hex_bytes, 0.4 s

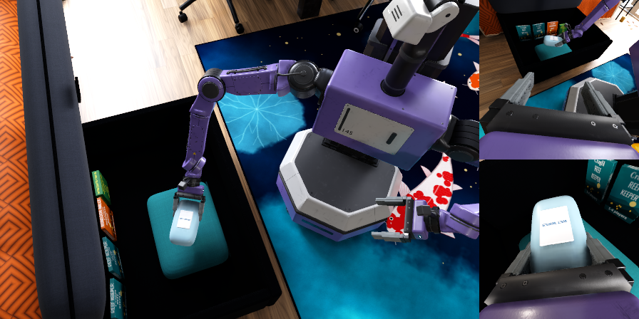R -177 1347 489, -13 57 -81, -99 0 15, 88. L 413 972 349, -79 57 23, 28 0 96, 94. Camera 1592, 2 88 48, 100 -2 0

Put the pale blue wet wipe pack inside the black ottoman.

61C85C93D8608047C92BA800800800800800800000
